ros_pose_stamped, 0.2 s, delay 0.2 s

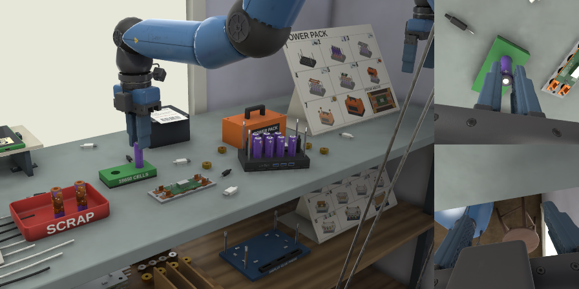R 351 -443 189, 0 0 -100, 0 -100 0, 94. L 550 296 79, 0 0 -100, -96 -27 0, 17. Base. Camera -272 706 417, 75 -56 -36, -60 -80 0
right_pose: {position: {x: 0.3512, y: -0.4429, z: 0.1886}, orientation: {x: 1.000, y: 0.000, z: 0.000, w: 0.000}}
right_gripper: {position: 0.0940}
left_pose: {position: {x: 0.5503, y: 0.2957, z: 0.0785}, orientation: {x: -0.796, y: 0.606, z: 0.001, w: 0.001}}
left_gripper: {position: 0.0170}
base: {forward: 0.0000, left: 0.0000, turn_left: 0.000}

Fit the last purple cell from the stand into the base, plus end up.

right_pose: {position: {x: 0.3509, y: -0.4429, z: 0.1887}, orientation: {x: 1.000, y: 0.000, z: 0.000, w: 0.000}}
left_pose: {position: {x: 0.5290, y: 0.2460, z: 0.1235}, orientation: {x: -0.796, y: 0.606, z: 0.001, w: 0.001}}
left_gripper: {position: 0.0120}
base: {forward: 0.0001, left: -0.0001, turn_left: 0.000}
